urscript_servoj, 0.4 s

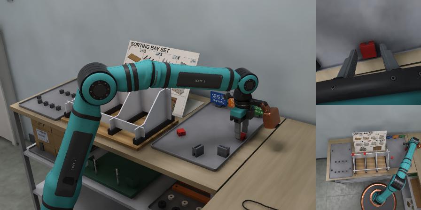R joints 46 18 86 0 77 57, 594 -558 34, 0 0 -100, 97 -23 0, 48. Base. Camera -730 -896 827, 79 42 -44, 45 -89 -5
servoj([0.8086, 0.3090, 1.4925, 0.0012, 1.3356, 0.9910])
rq_move(144)
set_base([0.000, 0.000, 0.0000])

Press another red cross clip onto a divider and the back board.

servoj([0.8090, 0.3100, 1.4901, 0.0010, 1.3385, 0.9907])
rq_move(254)
set_base([0.000, 0.000, -0.0001])
